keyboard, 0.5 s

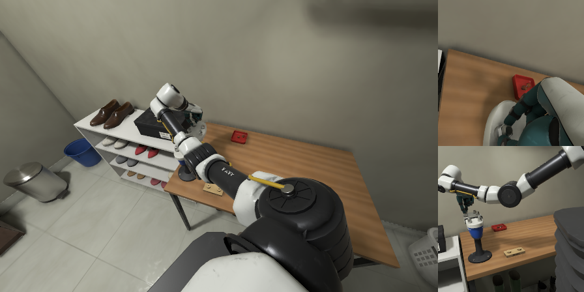R -128 475 633, -1 100 0, 74 1 68, 4, tips 15 33 123, 17 60 125, 7 45 62, -10 43 56, -22 42 51. Base. Head -47 45. Camera 687, 1 72 70, 100 -1 0

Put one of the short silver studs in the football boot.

> d1 r2 e2 x4 thumb 1 0 1 index -1 0 1
